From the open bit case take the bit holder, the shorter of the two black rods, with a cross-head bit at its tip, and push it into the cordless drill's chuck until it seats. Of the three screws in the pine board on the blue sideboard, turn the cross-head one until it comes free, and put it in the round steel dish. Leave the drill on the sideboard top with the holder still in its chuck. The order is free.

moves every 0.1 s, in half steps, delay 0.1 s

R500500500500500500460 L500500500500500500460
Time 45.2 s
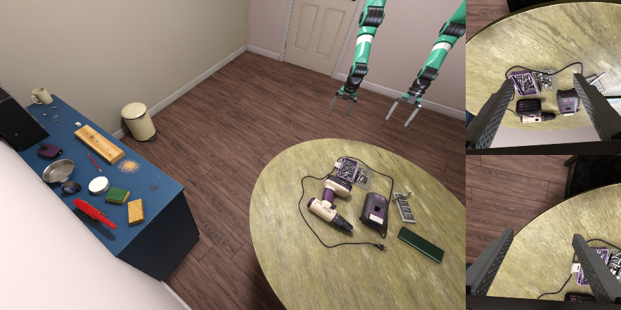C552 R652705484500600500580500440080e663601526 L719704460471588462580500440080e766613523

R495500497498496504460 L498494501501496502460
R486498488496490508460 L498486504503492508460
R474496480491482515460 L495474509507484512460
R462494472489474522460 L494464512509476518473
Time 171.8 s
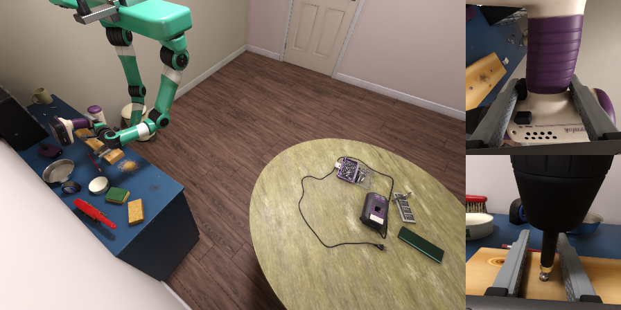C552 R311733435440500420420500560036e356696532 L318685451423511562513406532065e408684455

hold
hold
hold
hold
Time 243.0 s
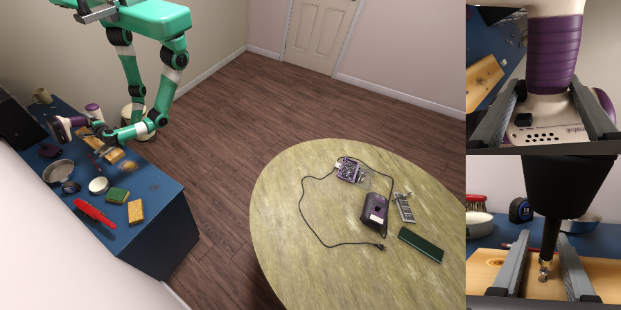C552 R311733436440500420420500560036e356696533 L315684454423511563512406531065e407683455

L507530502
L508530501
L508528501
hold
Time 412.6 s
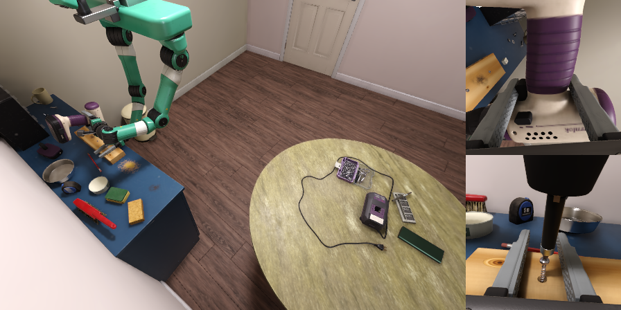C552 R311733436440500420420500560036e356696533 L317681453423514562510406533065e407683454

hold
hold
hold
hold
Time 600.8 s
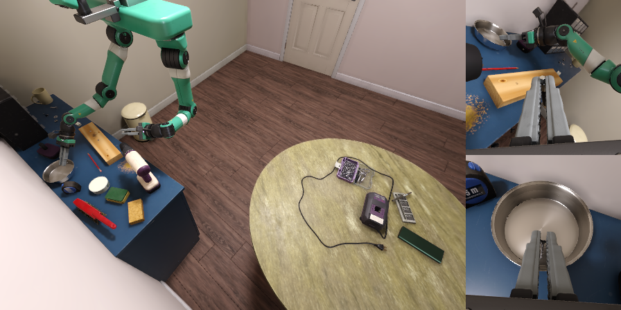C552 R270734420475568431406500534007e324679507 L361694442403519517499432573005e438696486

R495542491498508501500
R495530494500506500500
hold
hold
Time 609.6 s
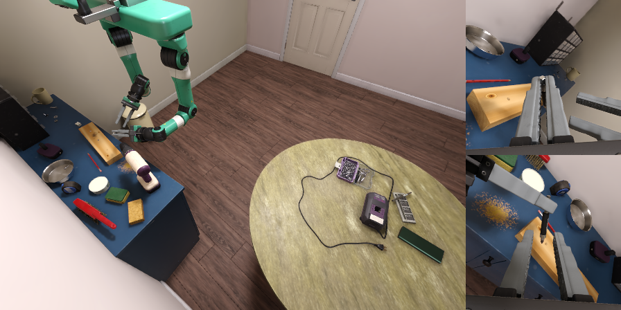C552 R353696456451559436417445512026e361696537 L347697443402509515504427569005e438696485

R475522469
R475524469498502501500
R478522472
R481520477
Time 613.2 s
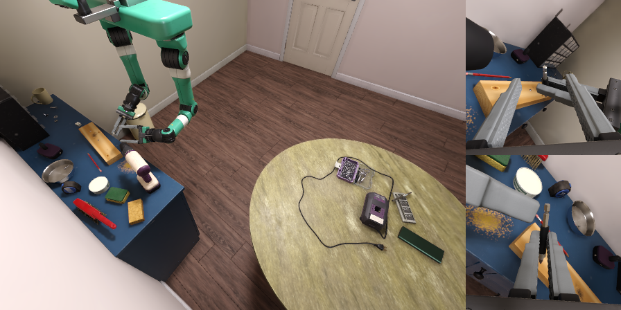C552 R346703447450559436418445514009e360696536 L359696441401504512505422563067e439696489

L540508483542486518500
L542508482542486518500
L542510482542486518500
L542510482542486518500
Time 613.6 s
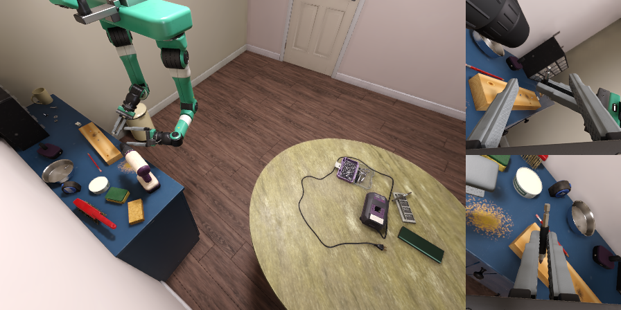C552 R346703447450558436418445514009e360696536 L366698438400492504509410543068e439696493

R502498499501500502500 L542510482542486518500
R502496496505498506500 L541510480542486518500
R504494492507496512500 L542510482542484518500
R504492489512494518500 L542512482542484518500
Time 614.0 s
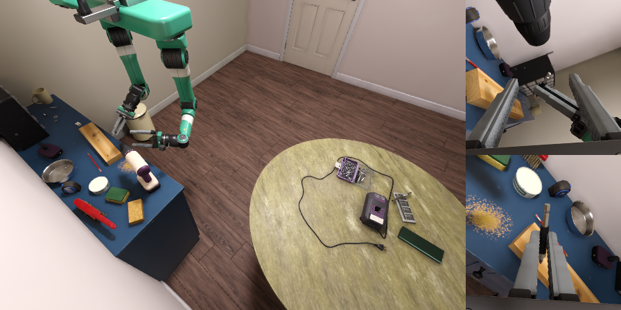C552 R346703446449559437419443513009e360696535 L373700435402482492516404521068e438695496

R504490486513492523500 L543512481544484516500
R506488485516492526500 L543512481542486518500
R506488485516490526500 L542512479542486518500
R506488485516492526500 L542512479543486519500
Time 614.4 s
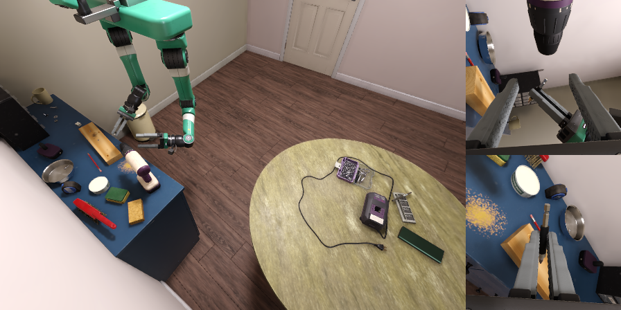C552 R347701444444556439426432505009e362695531 L380701432405476478525403499068e437695500

R506486485517490525500 L541512478543486519500
R506488485517492525500 L537514476542486518500
R505486483516492526500 L534514473542484518500
R503488485516492526500 L529514469544484516500
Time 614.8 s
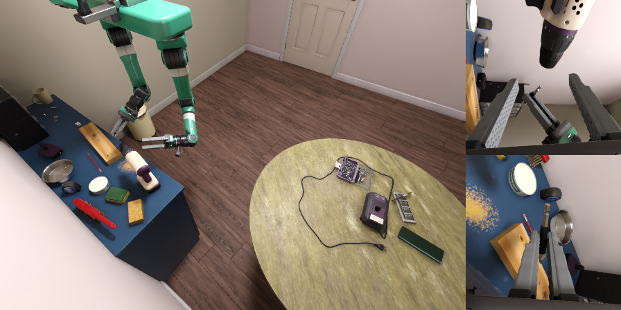C552 R348699442439553441437422494009e364694527 L387704428411473465536410478068e434694502

R506486485516490526500 L525514464544484516500
R506488485516490526500 L523514461542486518500
R506488485516490526500 L522516460542486518500
R506488485517492528500 L523516461542486518500
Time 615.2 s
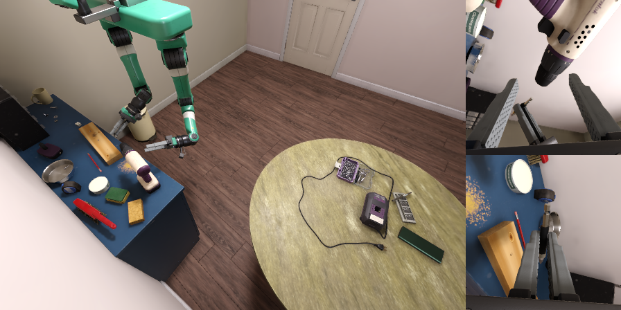C552 R348697439434549442450415484009e367693524 L391706422417474450548422460068e433694505

R506486485517492528500 L521516463542484518500
R508486484517492525500 L521516463542484518500
R505488483517492525500 L521516463542484518500
R504488486515492522500 L521516463542486518500
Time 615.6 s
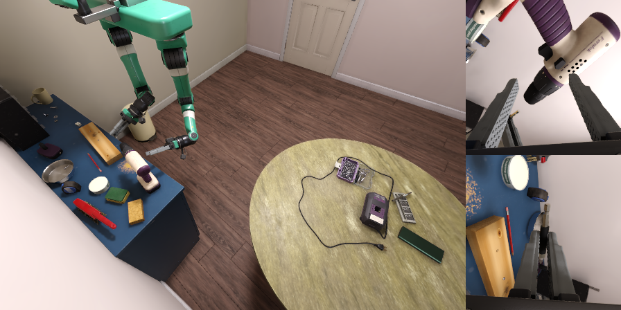C552 R350695437430544444465410474009e369692521 L395709416424480438559439448068e433693506

R503490488512494518500 L523518461544486516500
R502494493507496512500 L523518461544486516500
R502496496 L521518463542484518500
L510514461535486515500
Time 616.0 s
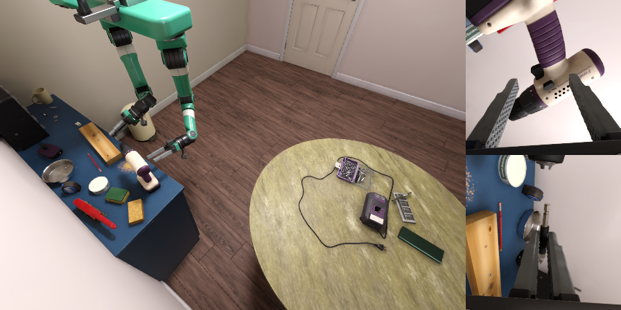C552 R350694435427540444475409467009e370691519 L399712409431489428569459440068e434693508

L499510460527490512500
L484504457518494506500
L476502457
L478502472
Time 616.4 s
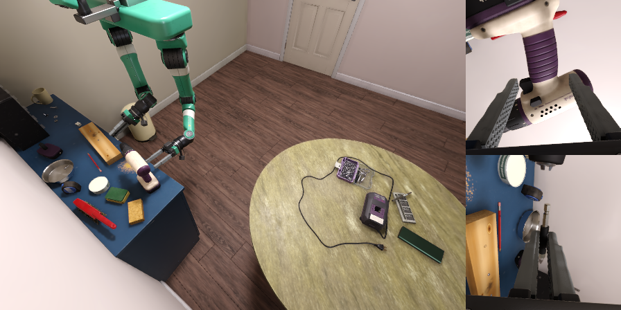C552 R350694435427540444476409467009e370691519 L398713403436496424574473439068e436693507

hold
hold
L500500500
hold
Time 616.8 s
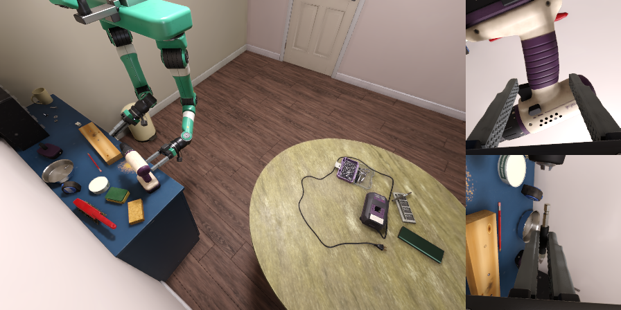C552 R350694435427540444475409467009e370691519 L396713400436497423575474439068e438694504

hold
R505502496 L490500487
R511506491 L481500477
R514508486499500498500 L471498464
R516508485 L469498461
R516508485 L469500464
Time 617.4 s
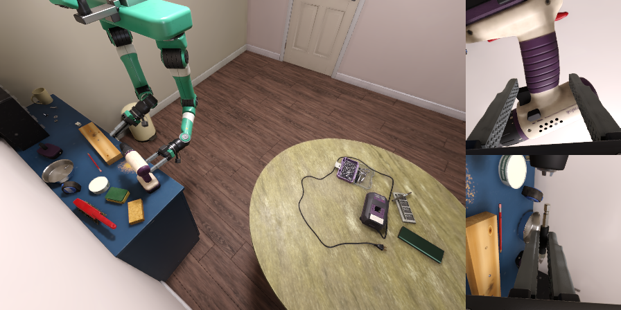C552 R351694434427540444475409467009e371690518 L394713397436497423575474439068e439695501

R516508488499500498500 L472500468
R511506491 L481500479
hold
hold
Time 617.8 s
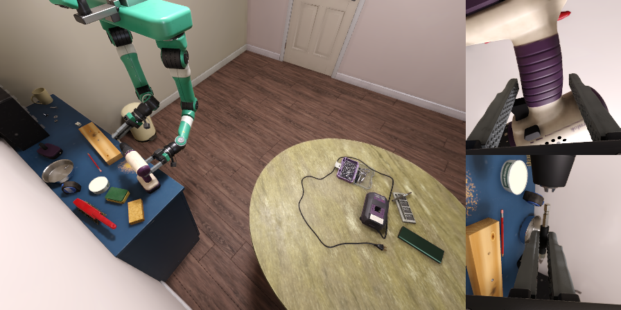C552 R354696431428540444474409467009e372690516 L389713391436497423575474439068e439696495

R500500500 L500502500501500502460
L500500500501500502460
L500500500500500500460
L500500500500500500460
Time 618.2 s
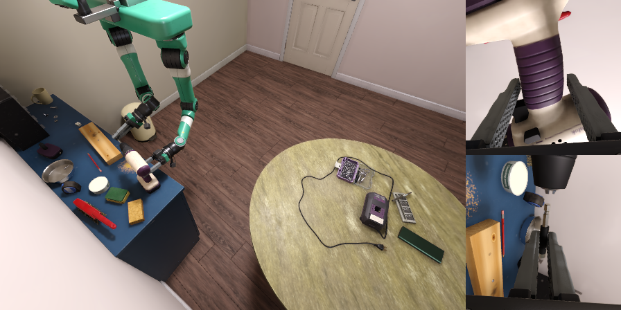C552 R354696431428540444474409468009e373689516 L389713391436497423575474439056e439696495

L500500500500500500490
L500500500500500500490
L500500500500500500490
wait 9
R507500492
R513500487498502501500
R516498488504512505500
R515496493506522508500
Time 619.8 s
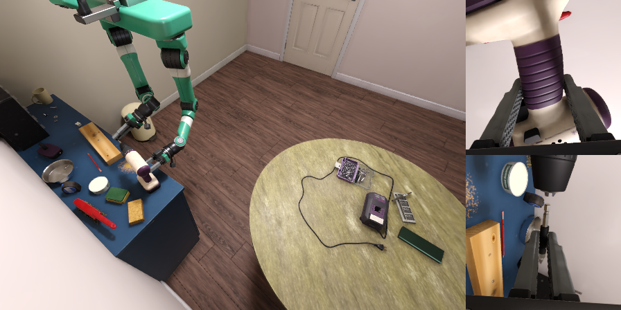C552 R355696430427540444474409468009e373689515 L389713391436497423575474439051e439696495

R513494500507528509500
R512494503507526509500
R511496504505518506500
hold
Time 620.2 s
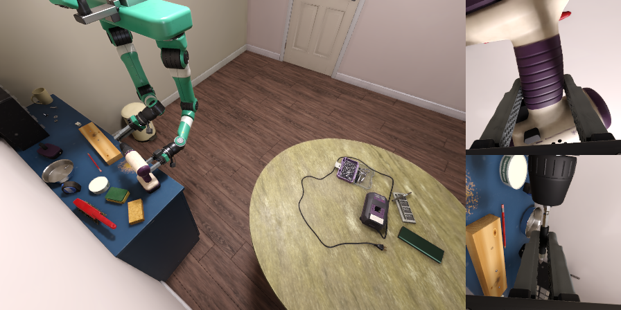C552 R357695430419538456475409468009e379684508 L389713391436497423575474439051e439696495

R506498501
R506498501
R506498501
R506498501
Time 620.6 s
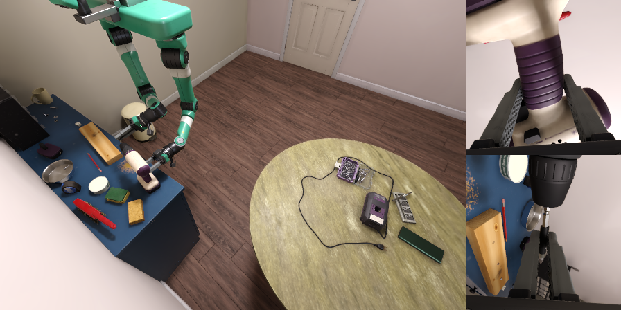C552 R358695430416537460475409468009e381682505 L389713391436497423575474439051e439696495

R502498499498492497500
R499500496495484494500
R495502494494478492500
R494504492492478493500
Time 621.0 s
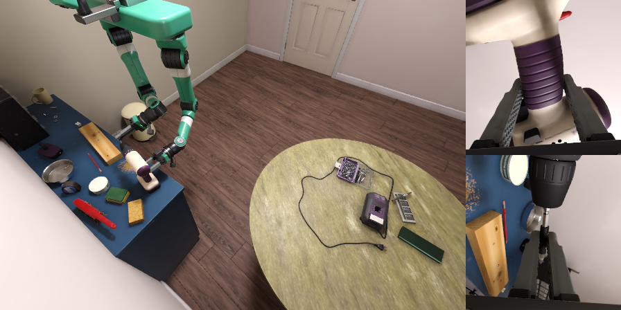C552 R358695430418539457474409467009e380683507 L389713391435497424574475438051e439696495

R494504492492480493500
R495504491495482494500
R497502492496488495500
R498502494
